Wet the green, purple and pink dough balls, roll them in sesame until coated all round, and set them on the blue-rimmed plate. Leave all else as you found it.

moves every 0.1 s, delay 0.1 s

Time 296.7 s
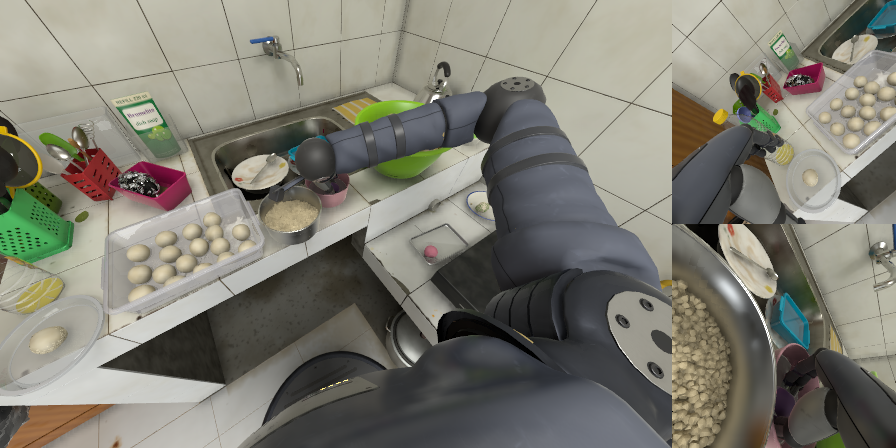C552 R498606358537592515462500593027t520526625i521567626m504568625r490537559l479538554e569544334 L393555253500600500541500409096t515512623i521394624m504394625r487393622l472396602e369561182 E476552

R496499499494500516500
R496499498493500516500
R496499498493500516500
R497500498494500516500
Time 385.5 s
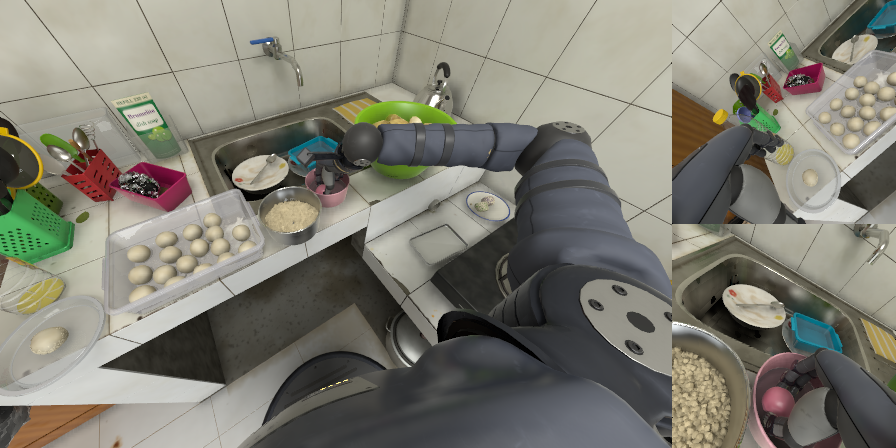C552 R493605360487599495462500593027t521526625i521567626m504567626r490537559l479538554e590555331 L393553257500600500541500409096t515512623i521394624m504394625r487393622l472396602e370560186 E476552

hold
Rt500498500i500501500m500505500
hold
hold
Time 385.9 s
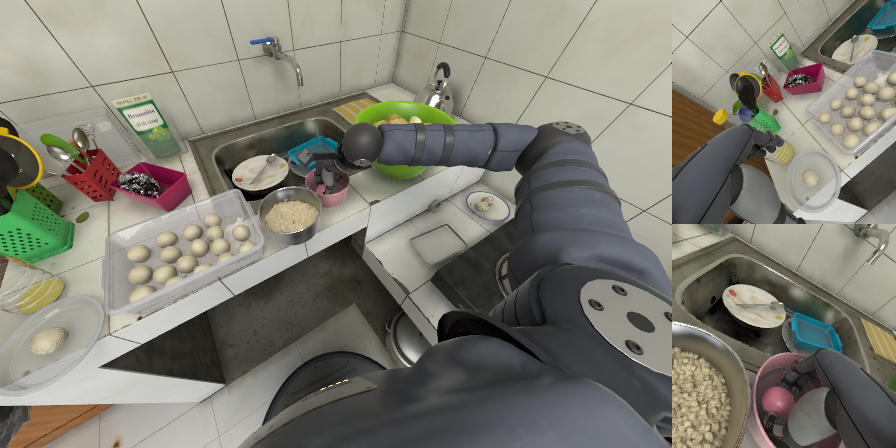C552 R493605360487599495462500593028t521525625i521568626m503568626r490537559l479538554e590555331 L393553257500600500541500409096t515512623i521394624m504394625r487393622l472396602e370560186 E476552

hold
hold
hold
hold
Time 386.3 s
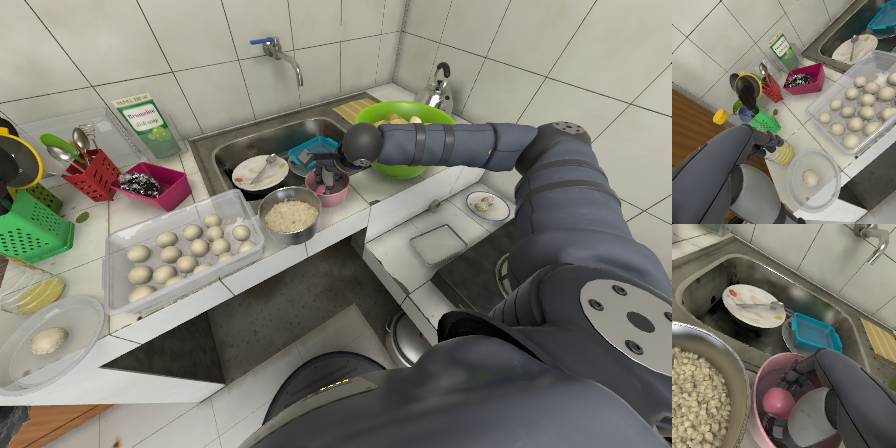C552 R493605360487599495462500593031t521524625i521568626m503572626r490537559l479538554e590555331 L393553257500600500541500409096t515512623i521394624m504394625r487393622l472396602e370560186 E476552

hold
hold
hold
hold
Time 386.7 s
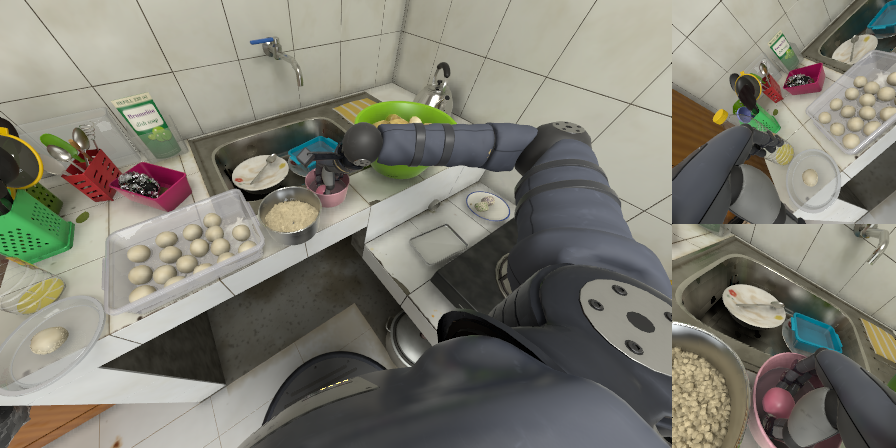C552 R493605360487599495462500593032t521524625i521568626m503572626r490537559l479538554e590555331 L393553257500600500541500409096t515512623i521394624m504394625r487393622l472396602e370560186 E476552

hold
hold
hold
hold
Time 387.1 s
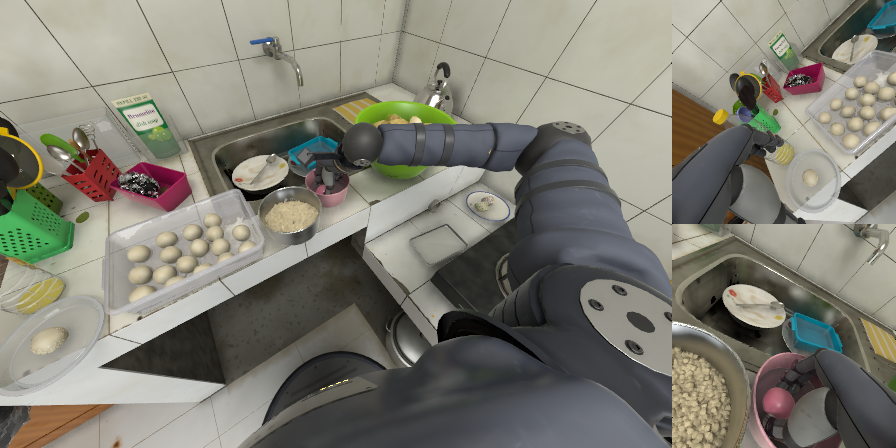C552 R493605360487599495462500593032t521524625i521568626m503572626r490537559l479538554e590555331 L393553257500600500541500409096t515512623i521394624m504394625r487393622l472396602e370560186 E476552

hold
hold
hold
hold
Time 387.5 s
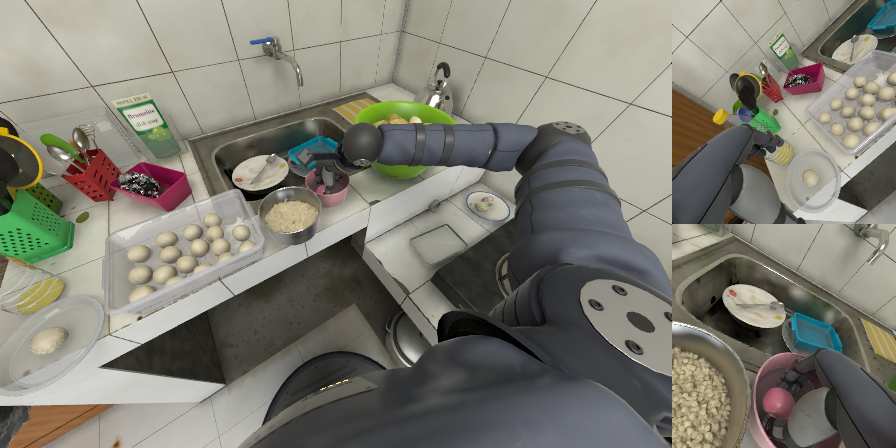C552 R493605360487599495462500593032t521524625i521568626m503572626r490537559l479538554e590555331 L393553257500600500541500409096t515512623i521394624m504394625r487393622l472396602e370560186 E476552

hold
hold
hold
hold
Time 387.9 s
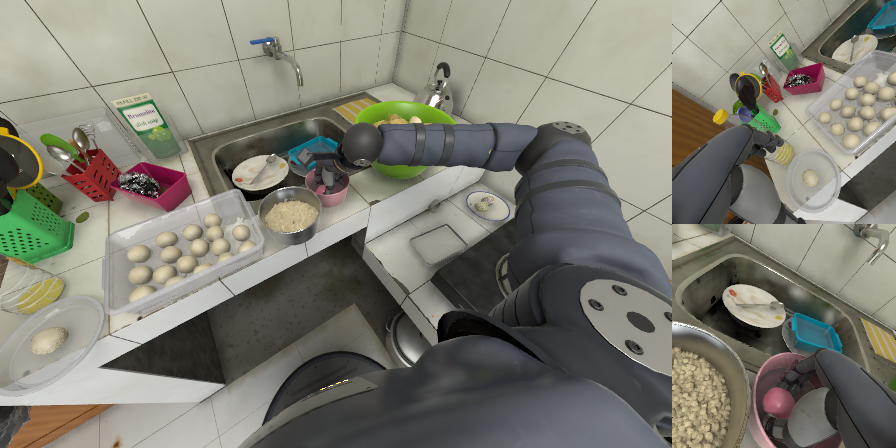C552 R493605360487599495462500593032t521524625i521568626m503572626r490537559l479538554e590555331 L393553257500600500541500409096t515512623i521394624m504394625r487393622l472396602e370560186 E476552

hold
hold
hold
R501498500501500497500
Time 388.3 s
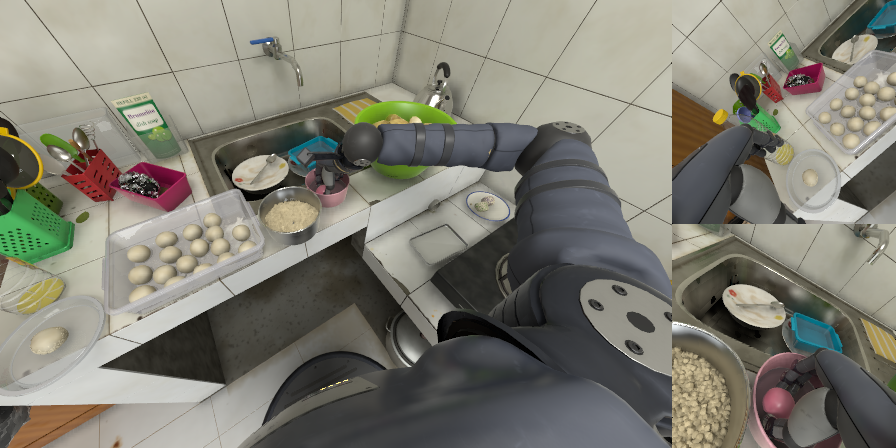C552 R493605360487599495462500593032t521524625i521569626m503572626r490537559l479538554e590555331 L393553257500600500541500409096t515512623i521394624m504394625r487393622l472396602e370560186 E476552

R502496501502500494500
R503495501503500492500
R504496502505500490500
R504498502506500487500
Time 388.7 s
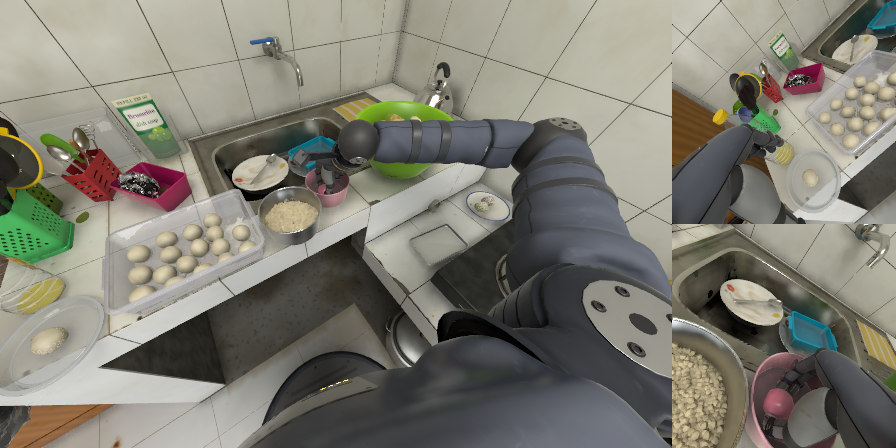C552 R495603361495600497462500593032t521524625i521569626m503572626r490537559l479538554e588554332 L393553257500600500541500409096t515512623i521394624m504394625r487393622l472396602e370560186 E476552

R504499502506500484500
R505500502507500483500e479491509
R505500502507500483500e478490508
R505500502506500484500e479491507
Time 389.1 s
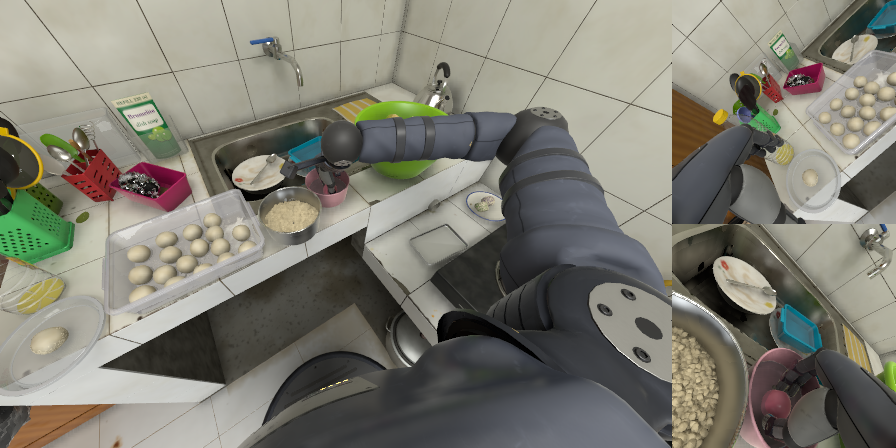C552 R498603362517598507462500593032t521524625i521569626m503572626r490537559l479538554e580551335 L393554257500600500541500409096t515512623i521394624m504394625r487393622l472396602e370560186 E476552

R504501502506500486500
R503501501505500489500
R503500501503500492500
hold
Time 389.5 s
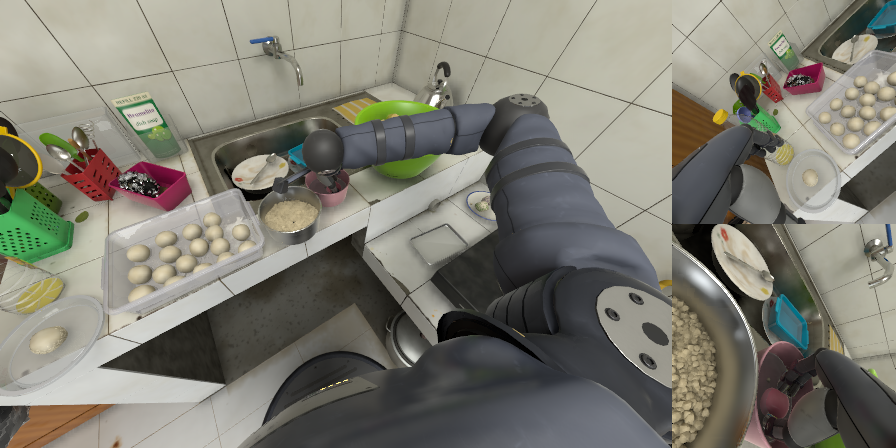C552 R500602363537591515462500593032t521524625i521569626m503572626r490537559l479538554e572548338 L393553257500600500541500409096t515512623i521394624m504394625r487393622l472396602e370559186 E476552

hold
R500501500500500500500m501501500
hold
hold
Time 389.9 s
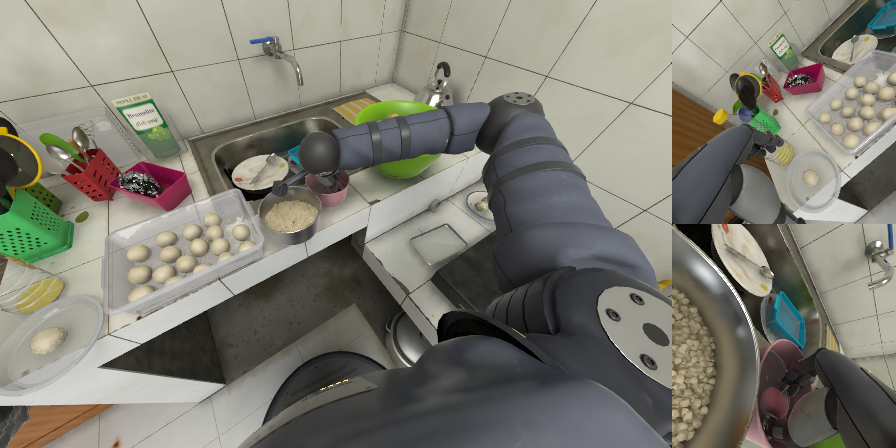C552 R501602363540590517462500593032t521524625i521569626m504572626r490537559l479538554e571547338 L393553257500600500541500409096t515512623i521394624m504394625r487393622l472396602e370559186 E476552

hold
hold
hold
hold
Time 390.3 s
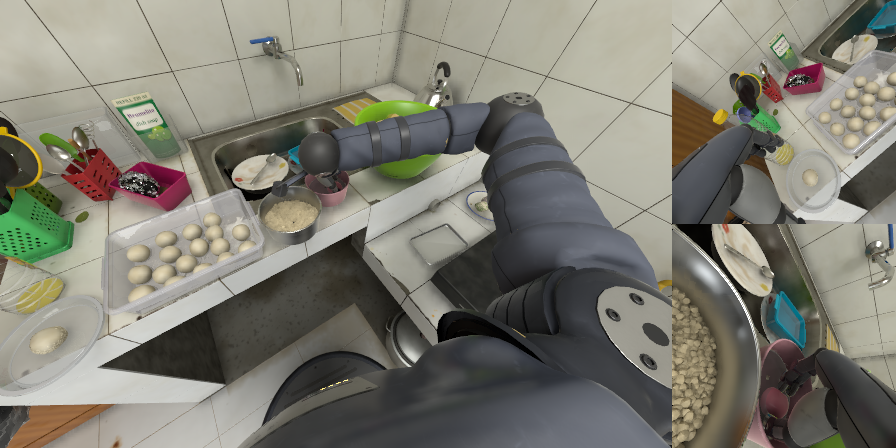C552 R501602363540590517462500593032t521524625i521569626m505573626r490537559l479538554e571547338 L393553257500600500541500409096t515512623i521394624m504394625r487393622l472396602e370559186 E476552

hold
hold
hold
hold
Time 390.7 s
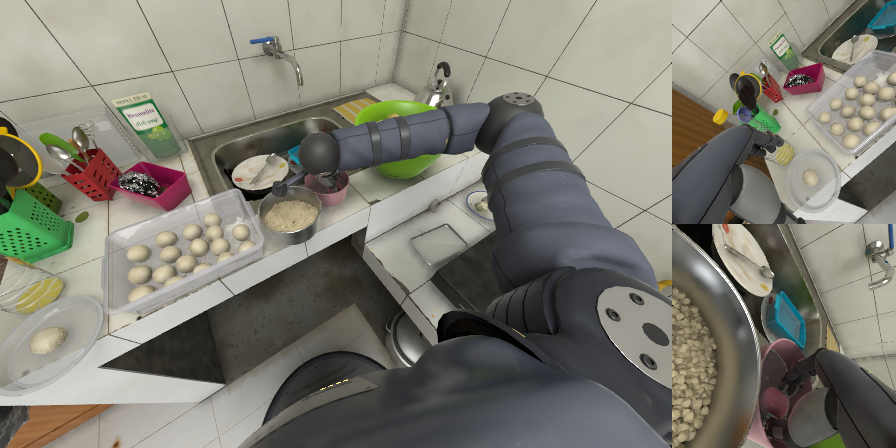C552 R501602363540590517462500593032t521524625i521569626m505573626r490537559l479538554e571547338 L393553257500600500541500409096t515512623i521394624m504394625r487393622l472396602e370559186 E476552

hold
hold
Rm499500500
Rm499499499
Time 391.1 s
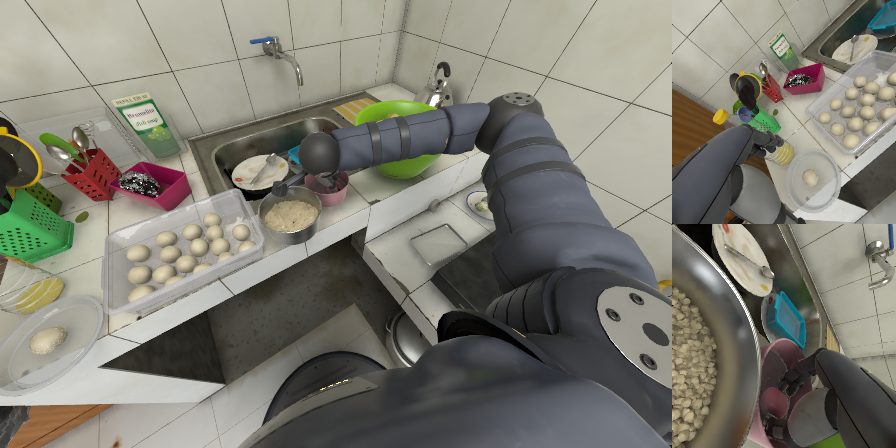C552 R501602363540590517462500593032t521524625i521569626m505573626r490537559l479538554e571547338 L393553257500600500541500409096t515512623i521394624m504394625r487393622l472396602e370559186 E476552

Rm498499499
hold
Rm500501501
Rm502502501
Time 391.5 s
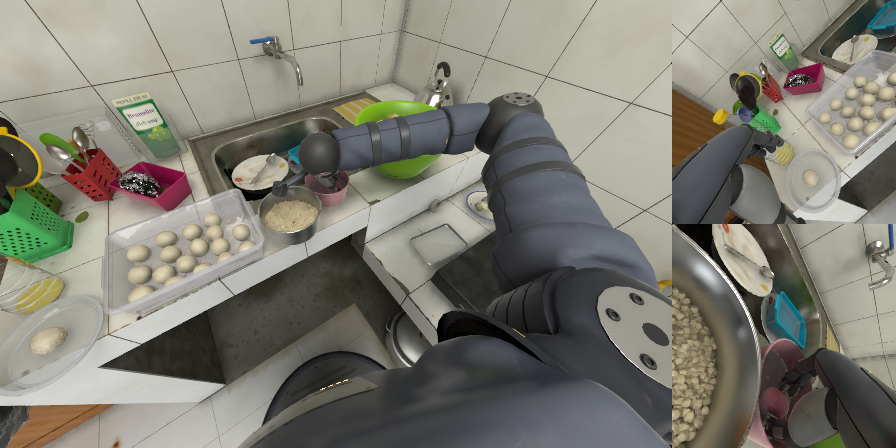C552 R501602363540590517462500593031t521524625i521569626m503572625r490537559l479538554e571547338 L393553257500600500541500409096t515512623i521394624m504394625r487393622l472396602e370559186 E476552

Rm502501501
Rm501500500
hold
hold
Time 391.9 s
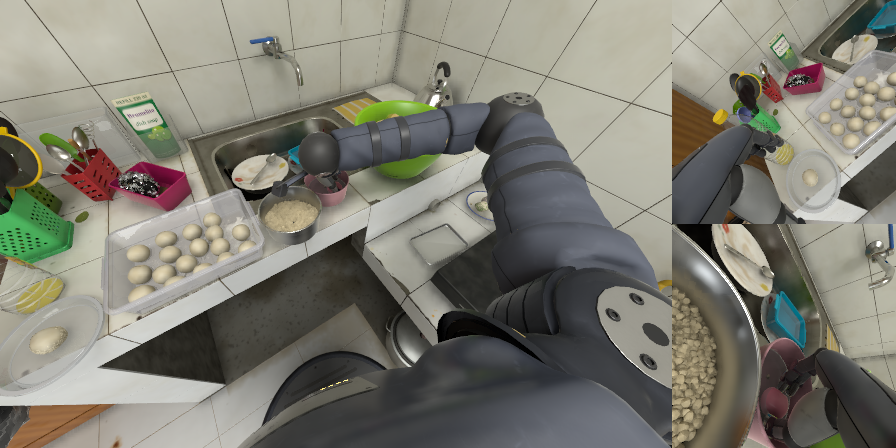C552 R501602363540590517462500593032t521524625i521569626m505573626r490537559l479538554e571547338 L393553257500600500541500409096t515512623i521394624m504394625r487393622l472396602e370559186 E476552

hold
hold
hold
hold
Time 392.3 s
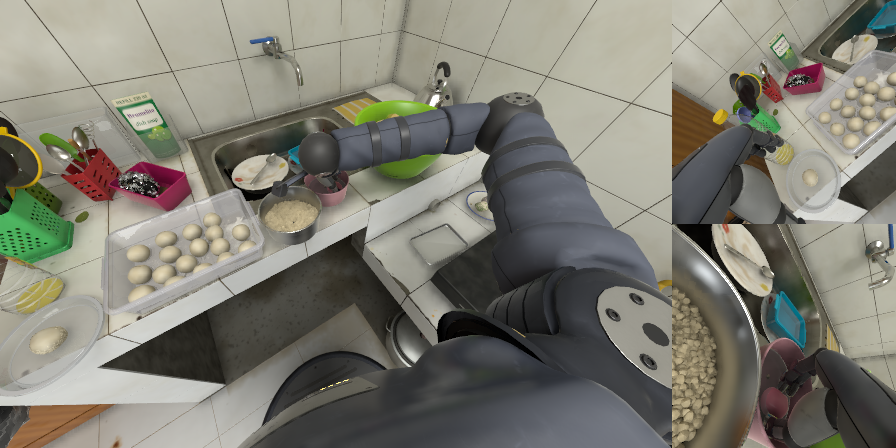C552 R501602363540590517462500593032t521524625i521569626m505573626r490537559l479538554e571547338 L393553257500600500541500409096t515512623i521394624m504394625r487393622l472396602e370559186 E476552

hold
hold
hold
hold
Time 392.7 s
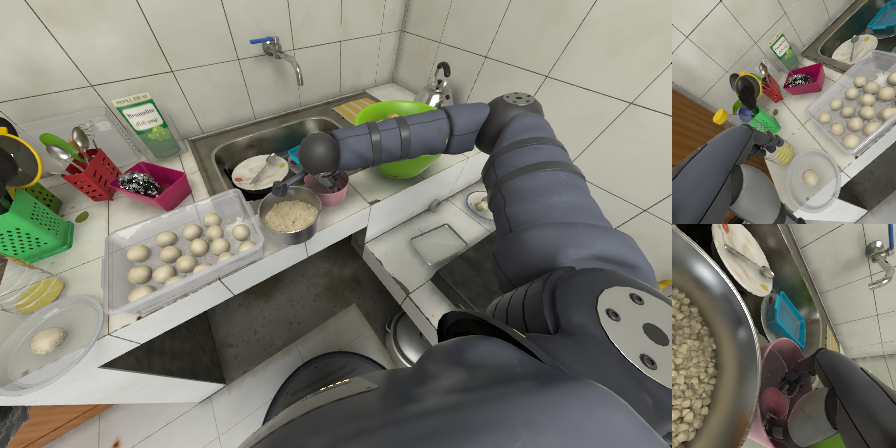C552 R501602363540590517462500593032t521524625i521569626m505573626r490537559l479538554e571547338 L393553257500600500541500409096t515512623i521394624m504394625r487393622l472396602e370559186 E476552

hold
hold
hold
hold
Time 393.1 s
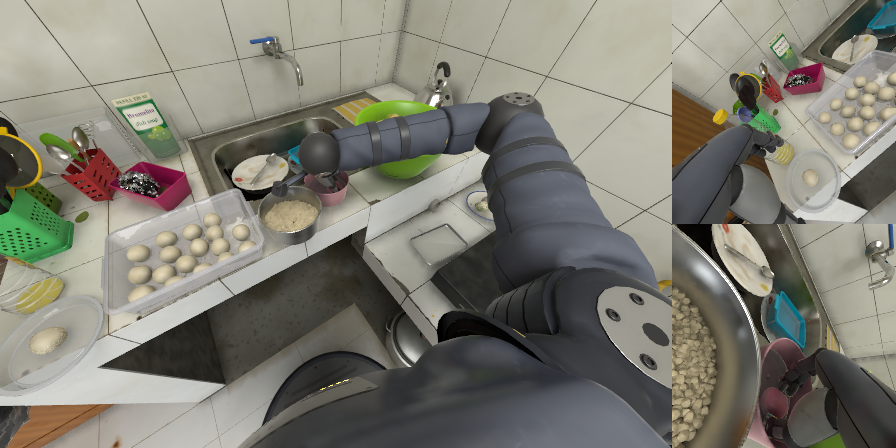C552 R501602363540590517462500593032t521524625i521569626m505573626r490537559l479538554e571547338 L393553257500600500541500409096t515512623i521394624m504394625r487393622l472396602e370559186 E476552

hold
hold
hold
Rt500503500i500497500
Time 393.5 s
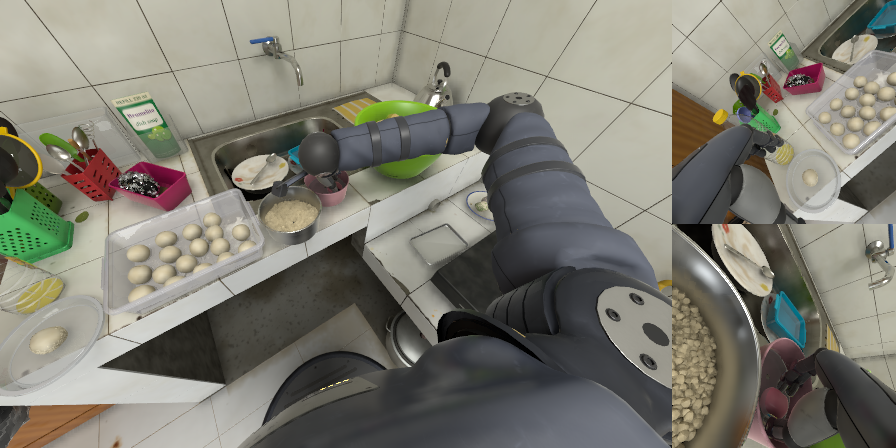C552 R501602363540590517462500593032t521524625i521569626m505573626r490537559l479538554e571547338 L393553257500600500541500409096t515512623i521394624m504394625r487393622l472396602e370559186 E476552

hold
hold
hold
hold
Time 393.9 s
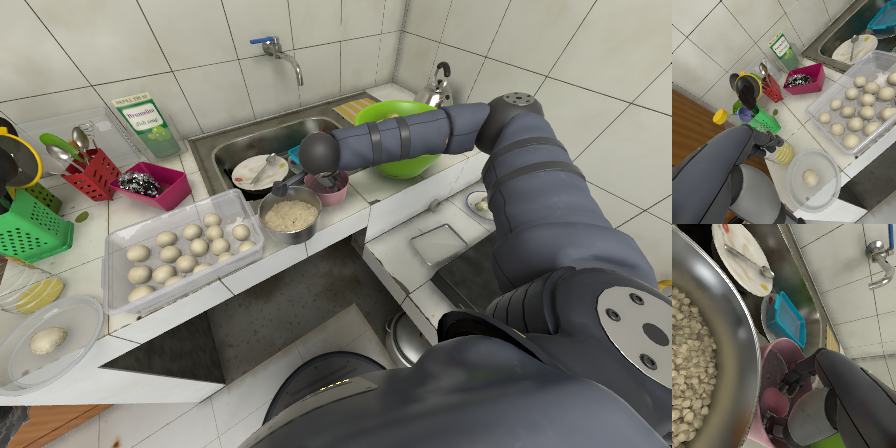C552 R501602363540590517462500593030t521525625i521567626m505573626r490537559l479538554e571547338 L393553257500600500541500409096t515512623i521394624m504394625r487393622l472396602e370559186 E476552

hold
hold
hold
hold
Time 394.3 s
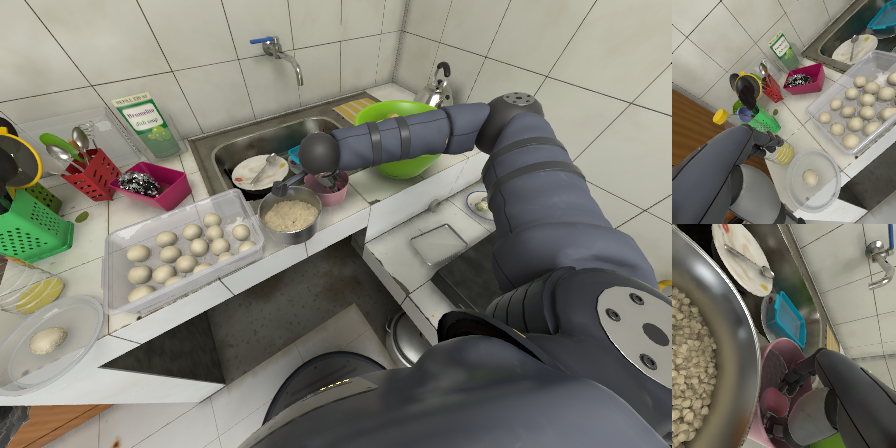C552 R501602363540590517462500593029t521525625i521567626m505573626r490537559l479538554e571547338 L393553257500600500541500409096t515512623i521394624m504394625r487393622l472396602e370559186 E476552

hold
hold
hold
hold
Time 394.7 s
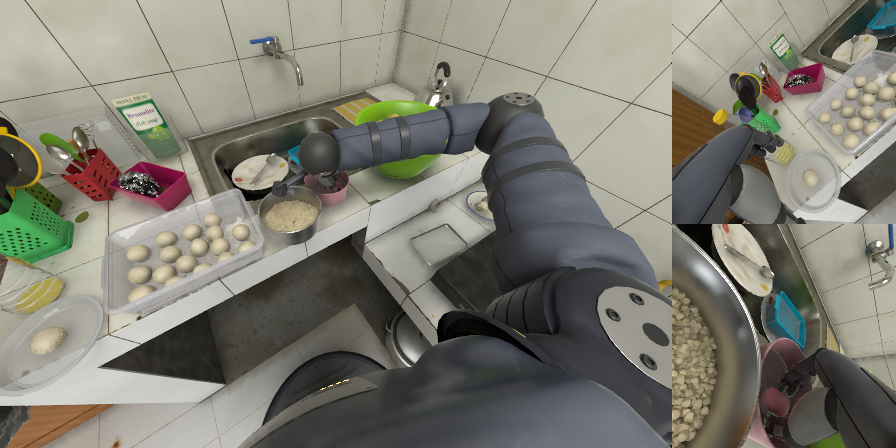C552 R501602363540590517462500593029t521525625i521567626m505573626r490537559l479538554e571547338 L393553257500600500541500409096t515512623i521394624m504394625r487393622l472396602e370559186 E476552

hold
hold
hold
hold
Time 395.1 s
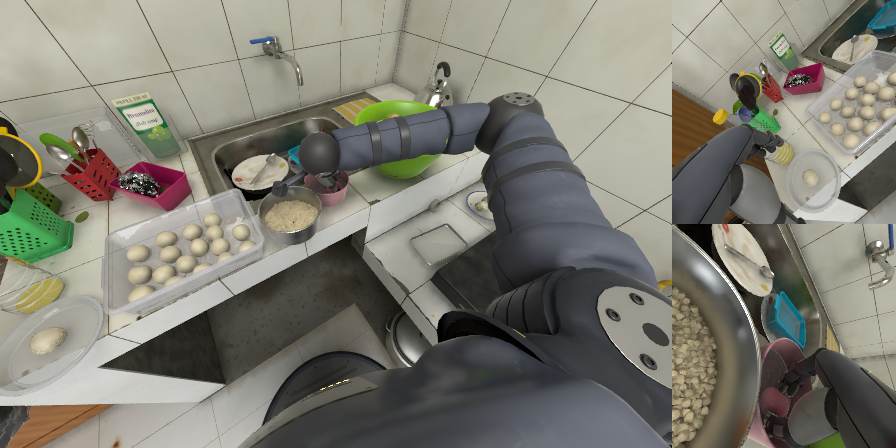C552 R501602363540590517462500593029t521525625i521567626m505573626r490537559l479538554e571547338 L393553257500600500541500409096t515512623i521394624m504394625r487393622l472396602e370559186 E476552

hold
hold
hold
R500498500498500506500
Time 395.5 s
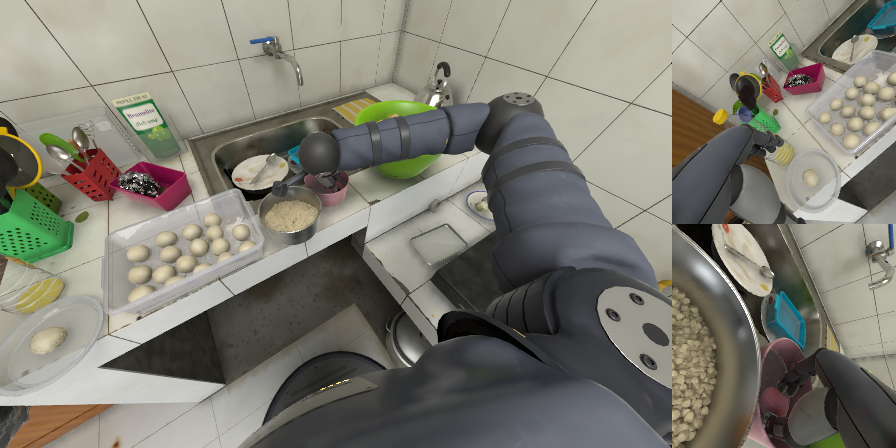C552 R501602363540590517462500593029t521526625i521567626m505573626r490537559l479538554e571547338 L393553257500600500541500409096t515512623i521394624m504394625r487393622l472396602e370559186 E476552

R500496500495500513500
R499497499493500516500
R496499498493500516500
R495500498493500516500
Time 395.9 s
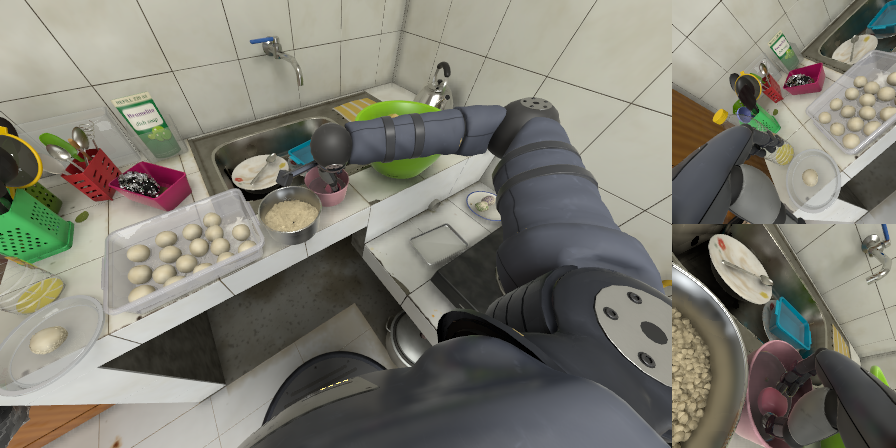C552 R500602363526596510462500593029t521526625i521567626m505573626r490537559l479538554e578549336 L394553257500600500541500409096t515512623i521394624m504394625r487393622l472396602e370559186 E476552

R495501498493500517500
R496501498493500517500
R498502498493500517500
R499504499494500516500e520504489
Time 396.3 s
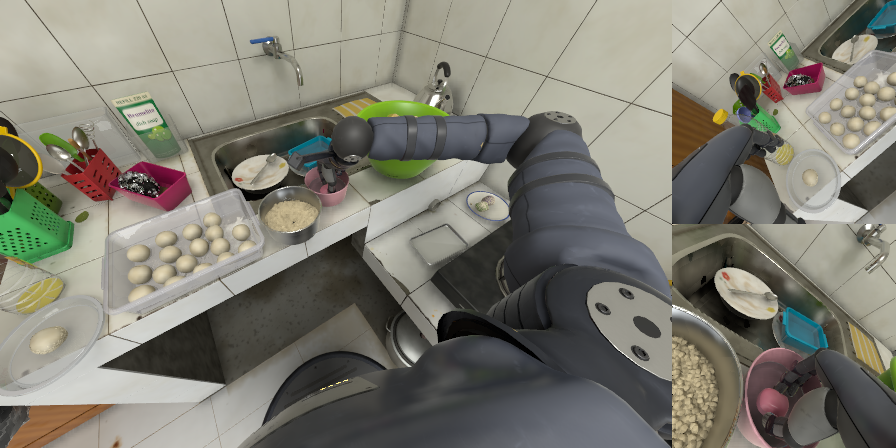C552 R497602362501600500462500593029t521526625i521566626m505573626r490537559l479538554e587553332 L394553257500600500541500409096t515512623i521394624m504394625r487393622l472396602e370559186 E476552

R499503500495500514500e516504490
R499497500498500505500
R499491500502500496500
R498484500504500490500
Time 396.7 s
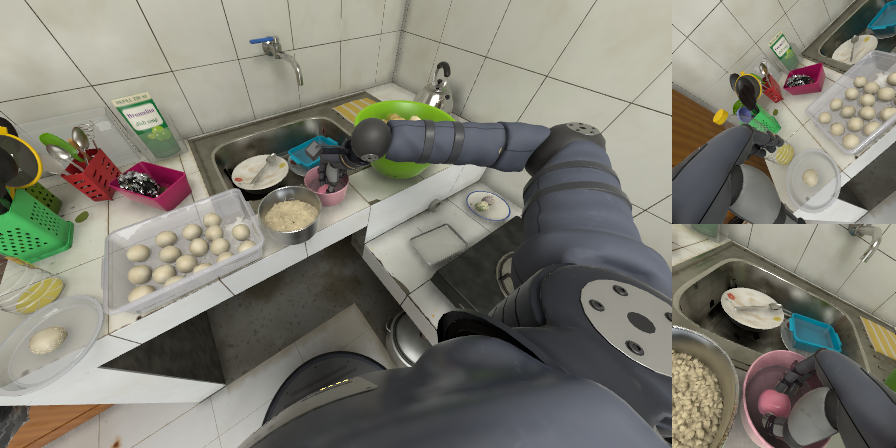C552 R495602361483598493462500593029t521526625i521566626m505573625r490537559l479538554e593554329 L394553257500600500541500409096t515512623i521394624m504394625r487393622l472396602e370559186 E476552

R498478499505500489500
R497472498503500492500
R496468495502500495500
R490467487502500495500e482479507
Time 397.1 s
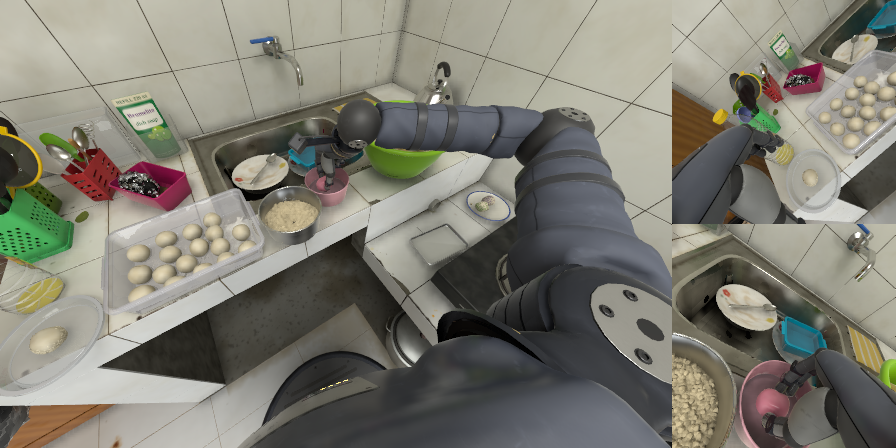C552 R495593361497600499462500593029t521526625i521566626m505573625r490537559l479538554e587549332 L394553257500600500541500409096t515512623i521394624m504394625r487393622l472396602e370559186 E476552

R484470478503500492500
R477481471504500489500
R473494466505500488500
R473504466505500487500
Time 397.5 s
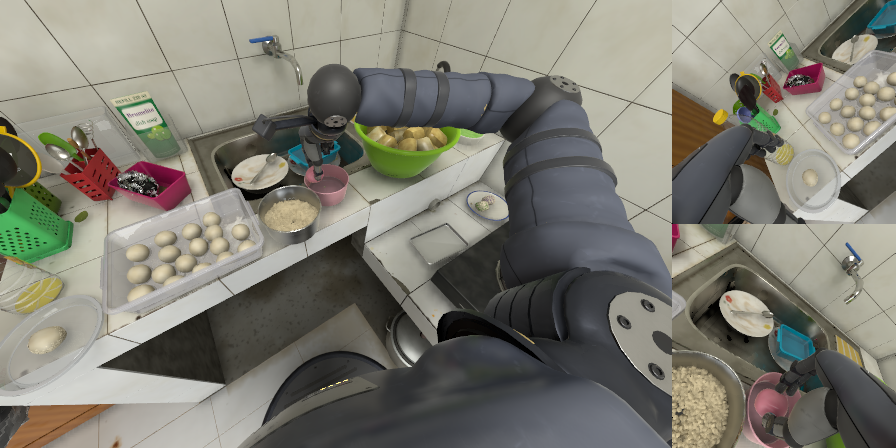C552 R489581352508600504462500593029t521526625i521566626m505573625r490537559l479538554e575540336 L393553257500600500541500409096t515512623i521394624m504394625r487393622l472396602e370559185 E476552

R475508468505500488500e444488506
R480510473504500491500e454485501
R485508480502500493500e466484498
R493504490501500496500e482491498
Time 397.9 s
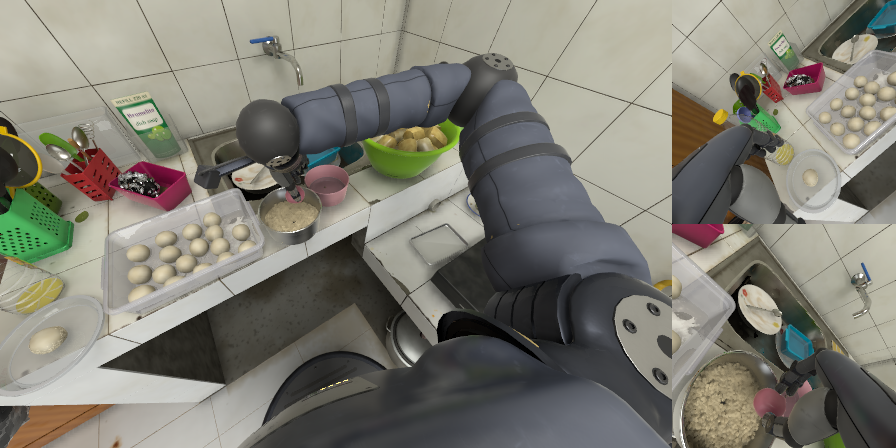C552 R479584339525596511462499593029t521526625i521566626m505573625r490537559l479538554e552534339 L393553257500600500541500409096t515512623i521394624m504394625r487393622l472396602e370559186 E476552

Re495497499
hold
R500500500
hold
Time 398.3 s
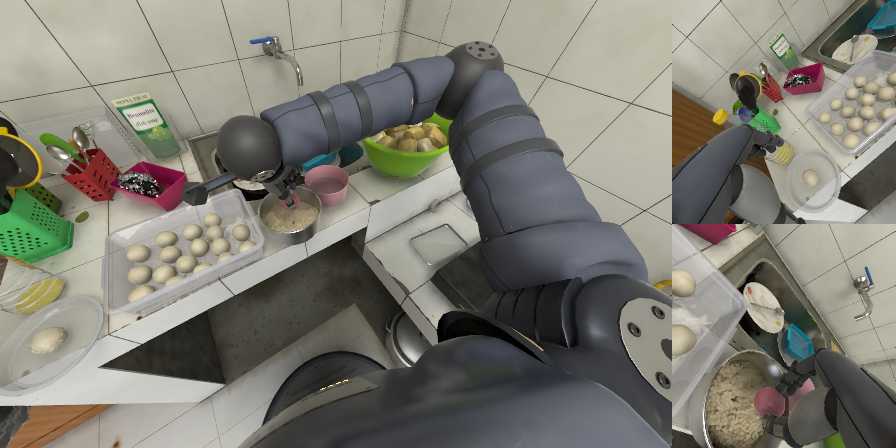C552 R477585336529595512462500593029t521526625i521566626m505573625r490537559l479538554e547532339 L394553257500600500541500409096t515512623i521394624m504394625r487393622l472396602e370559186 E476552

hold
hold
R502512501502500496500e492495498
R504524502503500491500e485492497
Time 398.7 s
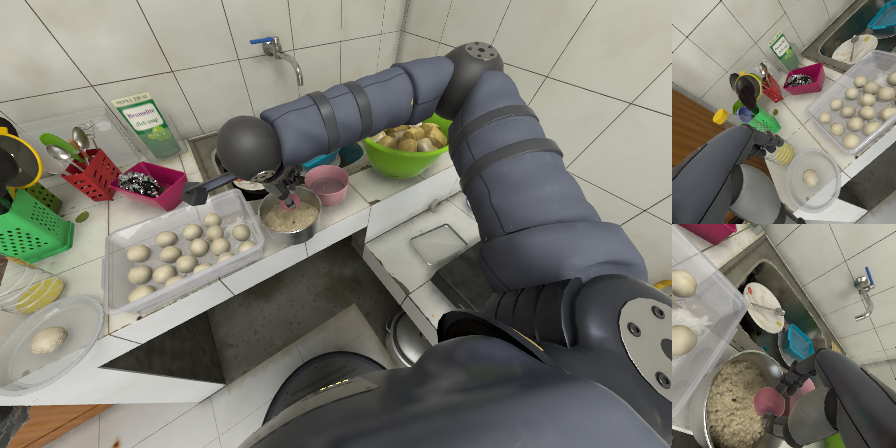C552 R477585336529595512462500593029t521526625i521566626m505573625r490537559l479538554e547532339 L394553257500600500541500409096t515512623i521394624m504394625r487393622l472396602e370560186 E476552

R503528502504500489500e479492496
R503527502504500490500e477493495
R504523501504500492500e481499497
R504517501503500494500e487505499
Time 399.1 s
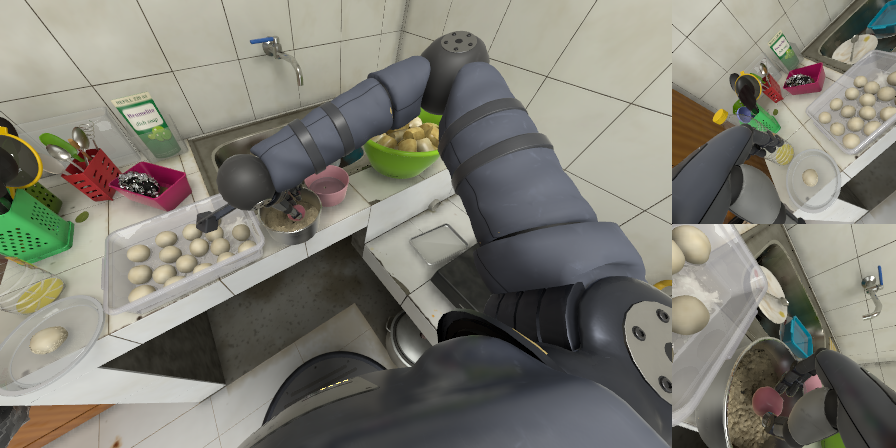C552 R479597337542589517462500593029t521526625i521566626m505573625r490537559l479538554e539529337 L393553257500600500541500409096t515512623i521394624m504394625r487393622l472396602e370559186 E476552

R502512501502500496500e489502498
R500508500501500497500e490498497
R500504499e495497498
hold
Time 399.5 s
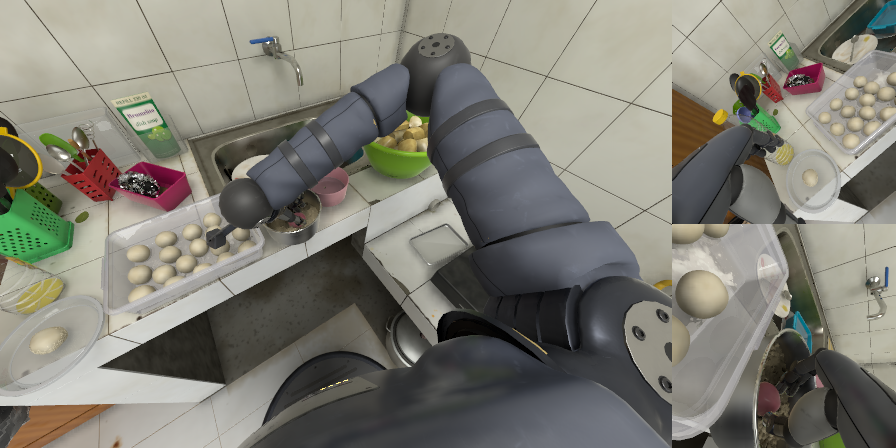C552 R480602338549585520462500593028t520526625i521566626m505573625r490537559l479538554e534529336 L393553257500600500541500409096t515512623i521394624m504394625r487393622l472396602e370559186 E476552

hold
hold
hold
hold
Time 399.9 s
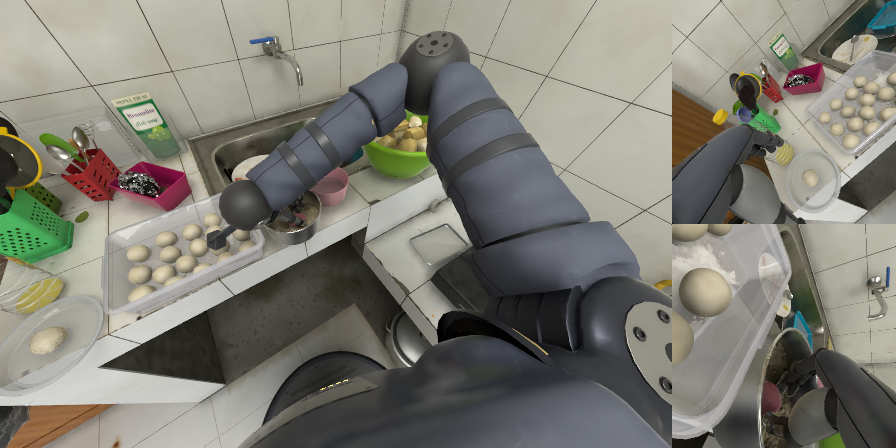C552 R480602337549585520462500593028t520526625i521566626m505573625r490537559l479538554e533529336 L393553257500600500541500409096t515512623i521394624m504394625r487393622l472396602e370559186 E476552

Rt494495499i503506500m502499500r500502505l500501505
Rt493487499i503515500m502506500
Rt494487499i503516499
Rt499493500
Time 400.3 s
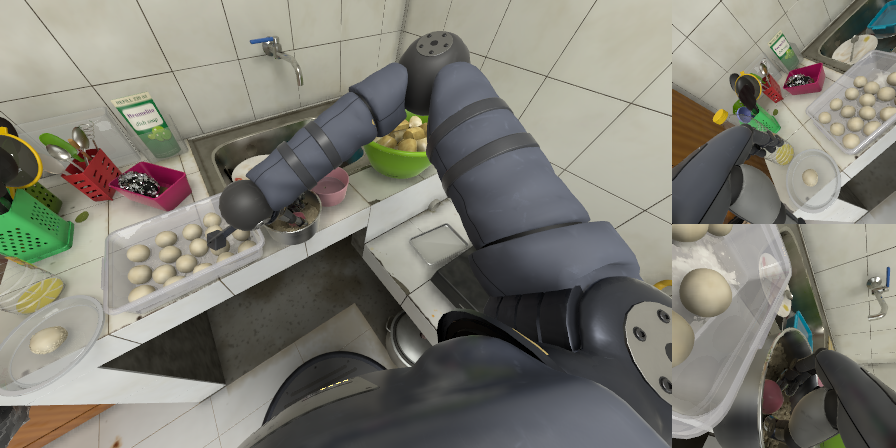C552 R480602337549585520462500593037t516521625i523573626m506574626r490539563l478538558e533529336 L393553257500600500541500409096t515512623i521394624m504394625r487393622l472396602e370559186 E476552

R499501500t501499500i500501500r500501501
R498504500i499497500r500501501
R497507499r500501501
R497508498r500500502
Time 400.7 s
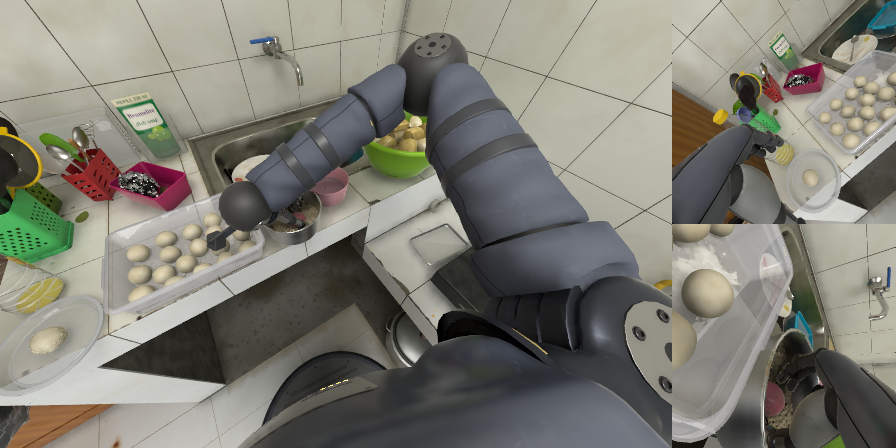C552 R479603337549585520462500593050t515515624i524580625m506579626r490540565l478539559e533529336 L393553257500600500541500409096t515512623i521394624m504394625r487393622l472396602e370559186 E476552

R498505499
hold
Ri500499501
hold
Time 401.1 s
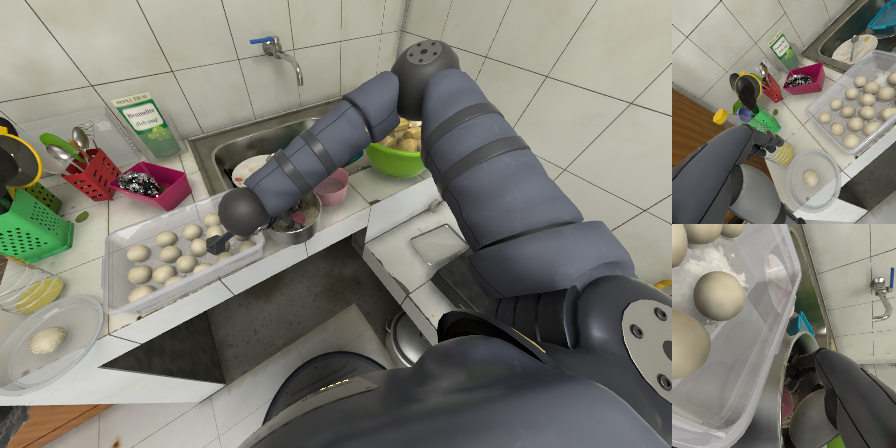C552 R479605337549585520462500593049t515515624i524579625m506579626r491540566l478539559e531531336 L393553257500600500541500409096t515512623i521394624m504394625r487393622l472396602e370559186 E476552

hold
hold
hold
hold
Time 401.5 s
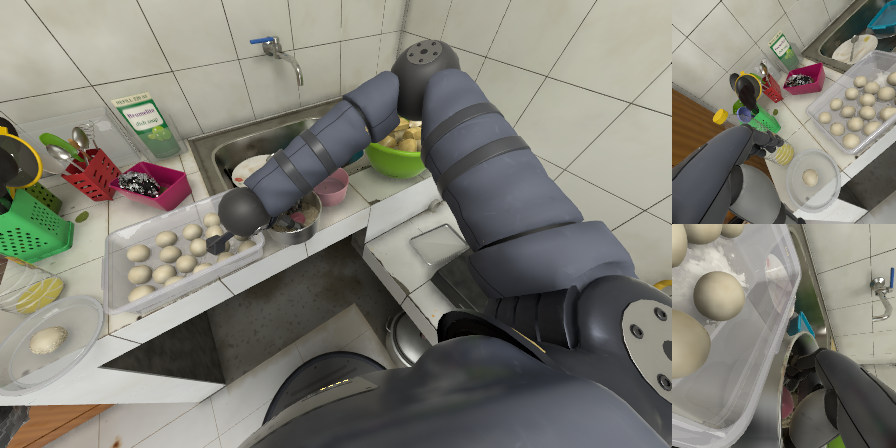C552 R479605337549585520462500593048t515515624i524578626m506579626r491540566l478539559e531531336 L393553257500600500541500409096t515512623i521394624m504394625r487393622l472396602e370559186 E476552

hold
hold
hold
Ri500501499
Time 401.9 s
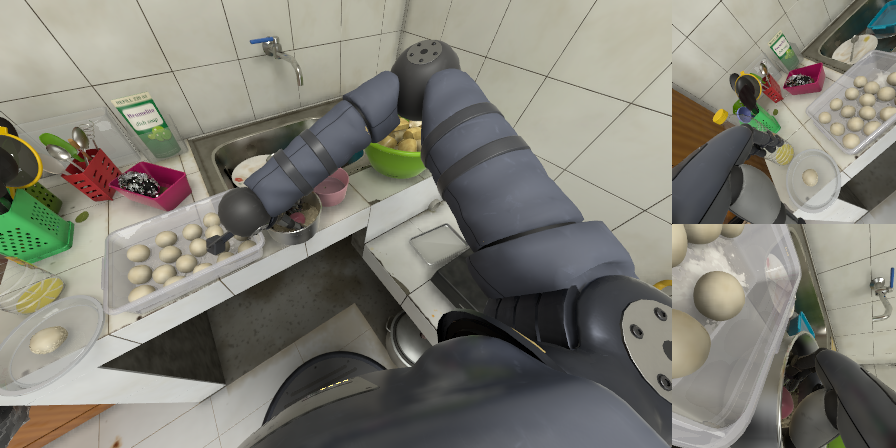C552 R479605337549585520462500593048t515515624i524578626m506579626r491540566l478539559e531531336 L393553257500600500541500409096t515512623i521394624m504394625r487393622l472396602e370559186 E476552

hold
hold
hold
hold
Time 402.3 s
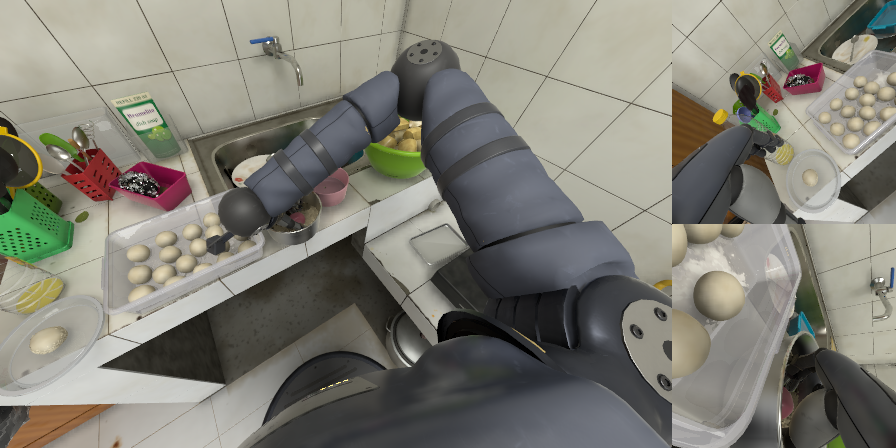C552 R479605337549585520462500593049t515515624i523578625m506579626r491540566l478539559e531531336 L393553257500600500541500409096t515512623i521394624m504394625r487393622l472396602e370559186 E476552

hold
hold
hold
hold
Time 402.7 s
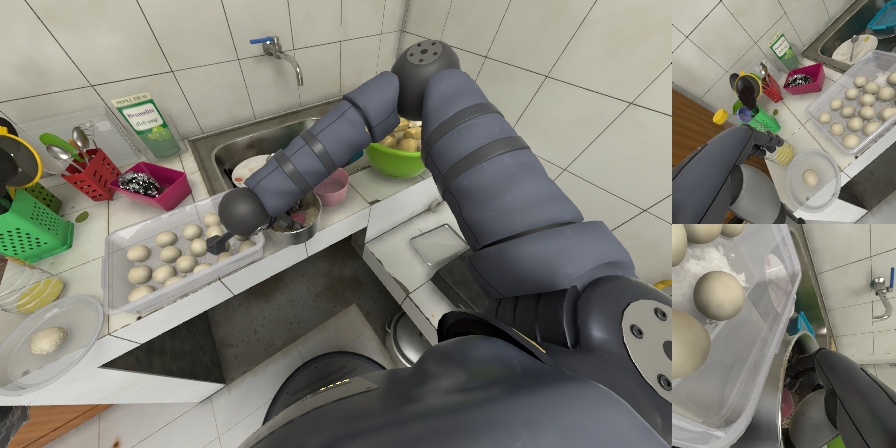C552 R479605337549585520462500593049t515515624i523578625m506579626r491540566l478539559e531531336 L393553257500600500541500409096t515512623i521394624m504394625r487393622l472396602e370559186 E476552

hold
hold
hold
hold
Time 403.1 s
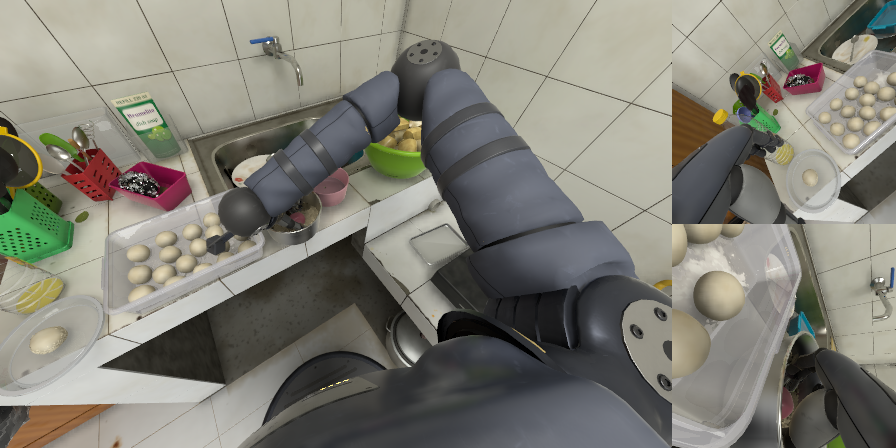C552 R479605337549585520462500593049t515515624i523578625m506579626r491540566l478539559e531531336 L393553257500600500541500409096t515512623i521394624m504394625r487393622l472396602e370559186 E476552

hold
hold
R498500499
R496500498
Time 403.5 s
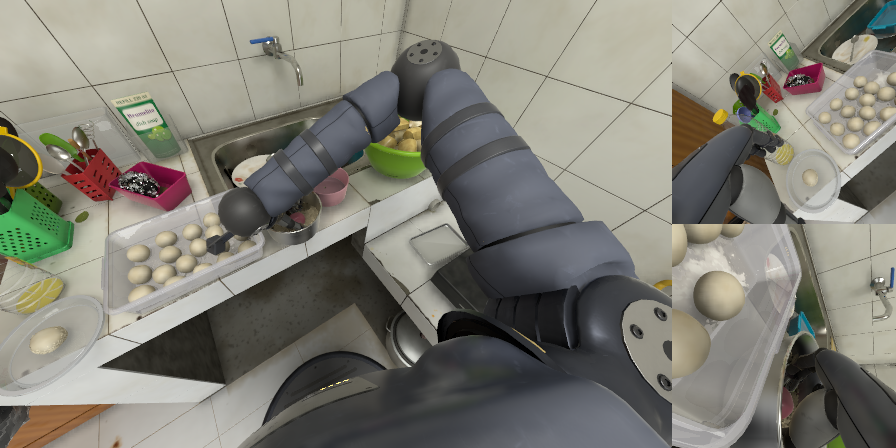C552 R479605337549585520462500593049t515515624i523578625m506579626r491540566l478539559e531531336 L393553257500600500541500409096t515512623i521394624m504394625r487393622l472396602e370559186 E476552

hold
hold
R500500500
hold
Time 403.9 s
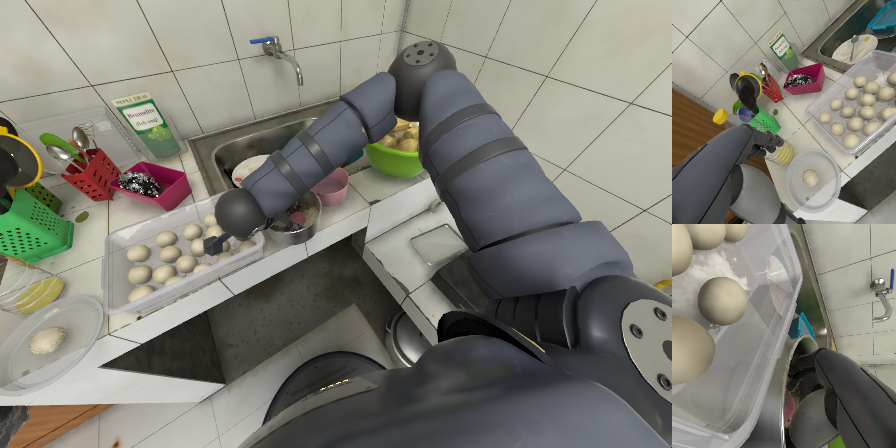C552 R478605336549585520462500593049t515515624i523578625m506579626r491540566l478539559e530531336 L393553257500600500541500409096t515512623i521394624m504394625r487393622l472396602e370559186 E476552

hold
hold
hold
hold
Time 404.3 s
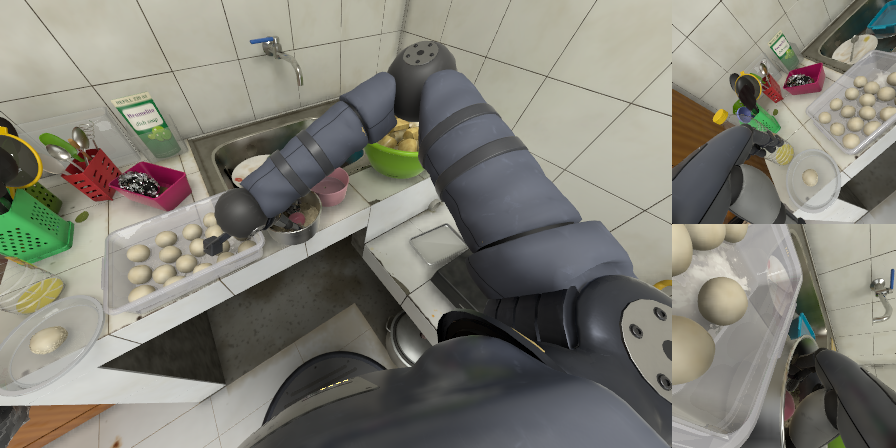C552 R477605336549585520462500593049t515515624i523579625m506579626r491540566l478539559e530531336 L393553257500600500541500409096t515512623i521394624m504394625r487393622l472396602e370559186 E476552

Rt506504501i498494501m498497500r500497495l501499495
Rt506512500i498492501r499499493
Ri498491501m498497500r500499493
Ri499492500l500500499
